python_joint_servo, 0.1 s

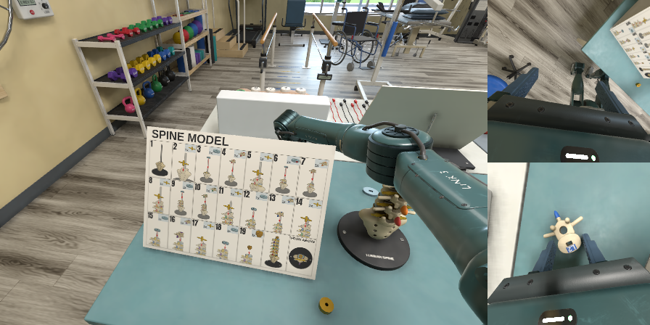R joints 78 29 -95 42 -113 83 111, 606 -406 32, -2 -43 -90, -100 5 0, 51. L joints 148 60 -117 108 -57 106 -135, 361 298 380, 0 0 -100, 0 -100 0, 110. Torso joints 324. Base. Head -18 38. Camera 111 -27 525, 75 -24 -62, -31 -95 0
right.servo_j([1.362, 0.512, -1.666, 0.735, -1.974, 1.442, 1.931])
right.gripper.move(0.051)
left.servo_j([2.577, 1.054, -2.038, 1.879, -0.996, 1.843, -2.352])
left.gripper.move(0.110)
torso.move(0.324)
base.move(0.000, 0.000, 0.000)
head.move(-0.316, 0.663)

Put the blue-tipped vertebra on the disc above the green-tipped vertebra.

right.servo_j([1.354, 0.508, -1.666, 0.728, -1.975, 1.434, 1.931])
